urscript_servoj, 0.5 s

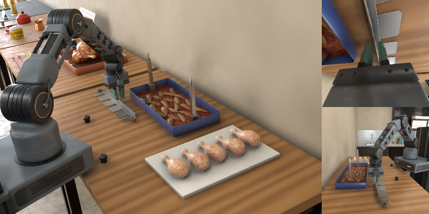R joints -23 52 80 0 48 131, 558 215 41, 0 0 -100, -95 31 0, 18. Torso joints 579. Base. Camera -411 -1056 734, 62 65 -44, 69 -72 -10
servoj([-0.4086, 0.9071, 1.3974, -0.0030, 0.8403, 2.2925])
rq_move(207)
set_torso([0.579])
set_base([0.000, 0.000, 0.0000])

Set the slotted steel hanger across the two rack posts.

servoj([-0.4081, 0.9575, 1.3894, -0.0032, 0.7957, 2.2922])
set_base([0.000, 0.000, -0.0004])
